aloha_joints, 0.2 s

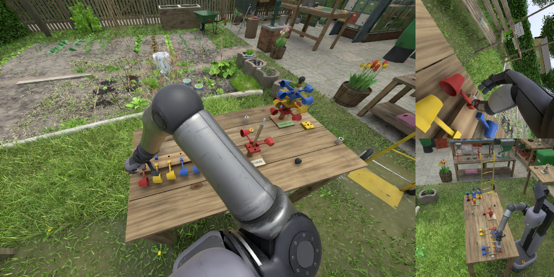R joints 126 -9 15 95 -90 17 32, 526 55 81, 23 -7 -97, 30 96 0, 22, tips 13 22 104, 20 57 106, 5 57 105, -8 34 55. Torso joints 758. Base. Head -33 50. Camera 116 -43 646, 54 -35 -77, -54 -84 0
[2.198, -0.163, 0.269, 1.650, -1.576, 0.299, 0.563, 0.27, 0.013, 0.022, 0.104, 0.020, 0.057, 0.106, 0.005, 0.057, 0.105, -0.008, 0.034, 0.055, 0.758, 0.000, 0.000, 0.000, -0.576, 0.871]

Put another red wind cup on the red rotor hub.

[2.152, -0.149, 0.274, 1.638, -1.528, 0.291, 0.492, 0.24, 0.013, 0.024, 0.104, 0.020, 0.054, 0.106, 0.005, 0.054, 0.105, -0.008, 0.034, 0.055, 0.758, 0.000, 0.000, 0.000, -0.573, 0.871]
